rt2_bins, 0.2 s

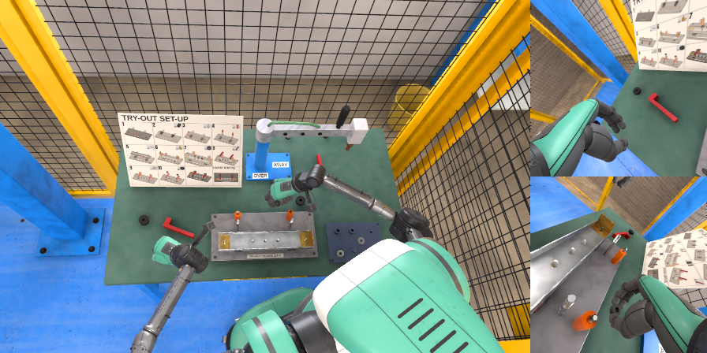R 463 -78 59, 0 -1 -100, 40 91 -1, 15, tips 15 33 123, 24 62 124, 6 64 125, -10 42 56, -22 42 51. L 407 329 171, 0 0 -100, -81 -58 0, 14, tips 15 -33 124, 23 -61 125, 7 -61 125, -10 -41 66, -21 -39 59. Base. Camera 54 286 1336, 37 -26 -89, -43 -90 8

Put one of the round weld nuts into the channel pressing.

0 110 165 143 128 129 132 254 128 128 128 128 128 128 128 127 128 127 129 128 128 128 128 128 128 128 128 128 128 220 128 128 128 128 128 128 128 128 128 128 128 128 128 128 128 128 128 128
